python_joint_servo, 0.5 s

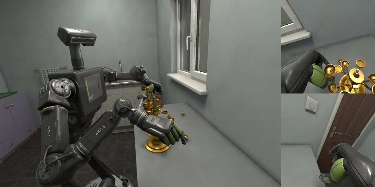R joints 29 40 -20 120 16 -79 59, 553 -261 250, 43 16 -89, 86 -38 35, 41, tips 15 8 124, 15 85 125, 6 43 74, -10 40 66, -22 39 60. L joints 76 42 -68 130 47 -102 111, 456 121 286, 17 -30 -94, -87 -49 0, 23, tips 14 -19 124, 14 -70 125, 7 -45 63, -10 -43 56, -22 -42 51. Torso joints 457. Base. Camera 555 -708 572, -23 93 -28, 97 22 -8
right.servo_j([0.504, 0.699, -0.346, 2.096, 0.279, -1.374, 1.036])
right.gripper.move(0.041)
right.move_thumb(0.015, 0.008, 0.124)
right.move_index(0.015, 0.085, 0.125)
right.move_middle(0.006, 0.043, 0.074)
right.move_ring(-0.010, 0.040, 0.066)
right.move_little(-0.022, 0.039, 0.060)
left.servo_j([1.334, 0.741, -1.191, 2.269, 0.828, -1.781, 1.937])
left.gripper.move(0.023)
left.move_thumb(0.014, -0.019, 0.124)
left.move_index(0.014, -0.070, 0.125)
left.move_middle(0.007, -0.045, 0.063)
left.move_ring(-0.010, -0.043, 0.056)
left.move_little(-0.022, -0.042, 0.051)
torso.move(0.457)
base.move(0.000, 0.000, 0.000)

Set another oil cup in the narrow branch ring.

right.servo_j([0.504, 0.699, -0.345, 2.098, 0.279, -1.375, 1.036])
right.move_thumb(0.015, 0.009, 0.124)
right.move_index(0.015, 0.086, 0.125)
right.move_middle(0.006, 0.044, 0.074)
right.move_ring(-0.010, 0.040, 0.065)
right.move_little(-0.021, 0.039, 0.060)
left.servo_j([1.326, 0.671, -1.208, 2.169, 0.796, -1.749, 1.921])
left.gripper.move(0.008)
left.move_thumb(0.015, -0.033, 0.121)
left.move_index(0.016, -0.056, 0.122)
left.move_ring(-0.011, -0.042, 0.056)
